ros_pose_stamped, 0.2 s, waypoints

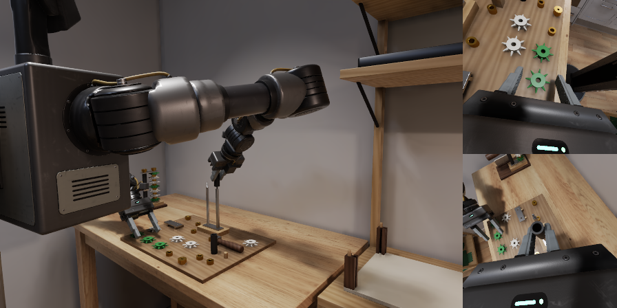R 595 -63 222, 30 64 -71, 91 -42 0, 20. L 413 105 48, -13 -70 -70, -98 18 0, 66. Base. Camera -258 -667 418, 84 53 -11, 53 -84 -2
right_pose: {position: {x: 0.5953, y: -0.0625, z: 0.2223}, orientation: {x: -0.780, y: -0.497, z: -0.321, w: 0.204}}
right_gripper: {position: 0.0197}
left_pose: {position: {x: 0.4132, y: 0.1048, z: 0.0479}, orientation: {x: 0.592, y: -0.708, z: 0.248, w: 0.296}}
left_gripper: {position: 0.0665}
base: {forward: 0.0000, left: 0.0000, turn_left: 0.000}

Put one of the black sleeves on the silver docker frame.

right_pose: {position: {x: 0.5961, y: -0.0630, z: 0.2158}, orientation: {x: -0.780, y: -0.497, z: -0.321, w: 0.204}}
right_gripper: {position: 0.0118}
left_pose: {position: {x: 0.4133, y: 0.1048, z: 0.0480}, orientation: {x: 0.592, y: -0.708, z: 0.248, w: 0.296}}
base: {forward: -0.0001, left: 0.0000, turn_left: 0.000}
